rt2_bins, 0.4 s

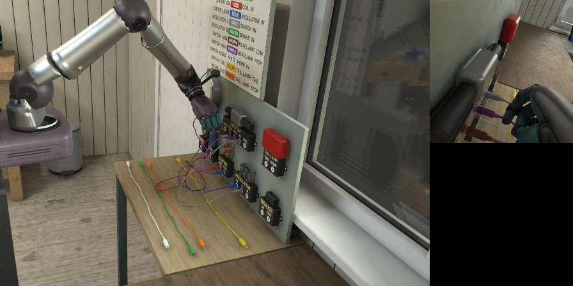R 626 -99 223, 35 -17 -92, -16 -98 12, 14, tips 17 26 107, 17 68 108, 6 44 74, -10 41 65, -22 39 59. Base. Camera -85 -1220 742, 49 78 -39, 86 -50 7

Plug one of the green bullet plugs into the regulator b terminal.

0 79 100 110 131 122 93 217 128 128 128 128 128 128 128 128 128 128 128 128 128 128 128 128 128 128
